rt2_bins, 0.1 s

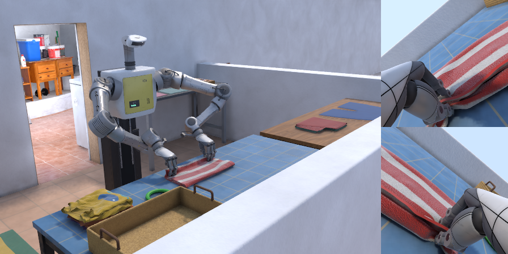R 523 -110 23, 21 0 -98, 98 1 21, 2, tips 16 37 135, 26 54 136, 10 56 136, -11 53 132. L 522 168 23, 22 0 -98, -98 0 -22, 0, tips 17 -39 135, 26 -55 136, 9 -56 136, -11 -52 131. Base. Camera 1906 -1326 810, -69 67 -28, 71 71 -3

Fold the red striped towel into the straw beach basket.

0 128 128 128 128 128 128 255 128 128 128 128 128 128 128 128 128 128 128 128 128 128 128 128 128 128 255 128 128 128 128 128 128 128 128 128 128 128 128 128 128 128
